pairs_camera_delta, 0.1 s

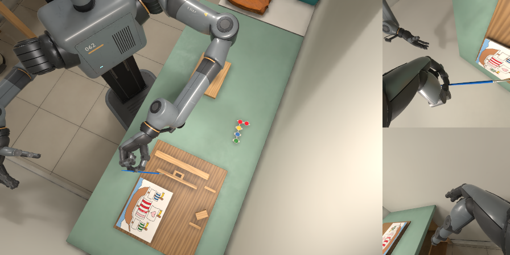R -584 149 722, 73 57 37, -53 82 -22, 96, tips 17 -13 122, 29 106 124, 6 107 125, -18 107 121. L -188 147 670, -1 98 -18, 96 -4 -29, 0, tips 17 -38 107, 24 -50 109, 6 -44 69, -13 -41 61. Camera 1654, 1 -26 -97

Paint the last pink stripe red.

R: position x=+0 y=+0 z=+0 | L: position x=-31 y=+41 z=+6 rotation rx=+0.4 ry=+4.8 rz=+6.5 grip=+1 thumb thumb_x=+1 thumb_y=-3 thumb_z=-1 index index_x=+0 index_y=+4 index_z=-3 middle middle_x=+0 middle_y=+0 middle_z=+0 ring ring_x=+0 ring_y=+0 ring_z=+0
